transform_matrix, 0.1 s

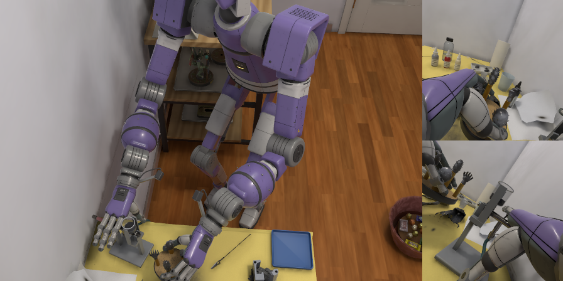R 650 -26 723, 45 17 -88, 84 24 48, 96, tips 47 -31 111, 26 149 90, 4 153 102, -18 145 97. L 666 148 770, 52 -62 -58, -81 -58 -11, 69, tips 15 -3 124, 20 -87 125, 3 -88 125, -13 -94 121. Base. Camera 1001 507 1827, -54 -35 -76, -54 84 0
right matrix: -0.292 0.842 0.453 0.650 0.956 0.240 0.169 -0.026 0.034 0.483 -0.875 0.723; gripper: 0.096; thumb: 0.047 -0.031 0.111; index: 0.026 0.149 0.090; middle: 0.004 0.153 0.102; ring: -0.018 0.145 0.097
left matrix: 0.271 -0.807 0.524 0.666 -0.524 -0.580 -0.623 0.148 0.807 -0.105 -0.581 0.770; gripper: 0.069; thumb: 0.015 -0.003 0.124; index: 0.020 -0.087 0.125; middle: 0.003 -0.088 0.125; ring: -0.013 -0.094 0.121
base: 0.000 0.000 0.000

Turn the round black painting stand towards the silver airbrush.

right matrix: -0.288 0.857 0.428 0.648 0.957 0.249 0.145 -0.028 0.018 0.451 -0.892 0.704; index: 0.027 0.143 0.097; ring: -0.018 0.144 0.098
left matrix: 0.287 -0.793 0.538 0.668 -0.520 -0.601 -0.607 0.149 0.804 -0.106 -0.585 0.771; gripper: 0.055; thumb: 0.018 -0.041 0.120; index: 0.020 -0.067 0.124; middle: 0.003 -0.075 0.123; ring: -0.012 -0.087 0.122
